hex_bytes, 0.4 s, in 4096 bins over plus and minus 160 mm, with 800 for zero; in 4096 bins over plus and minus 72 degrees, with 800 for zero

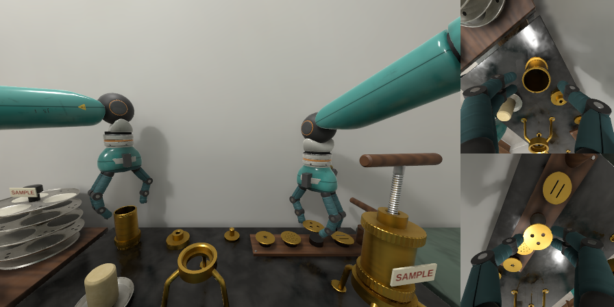R 207 224 356, 1 100 -2, 53 -2 -85, 43, tips 0 -30 146, 12 30 147, -12 30 147. L -267 181 371, 0 100 0, 59 0 81, 66, tips 0 42 145, 12 -41 147, -12 -41 147. Camera 292, 0 14 99, 100 0 0

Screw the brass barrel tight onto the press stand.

4517D068E80180068FC7480080080080080080080080080080A8099228058057FF8E78007C27FA80083E80080083E800
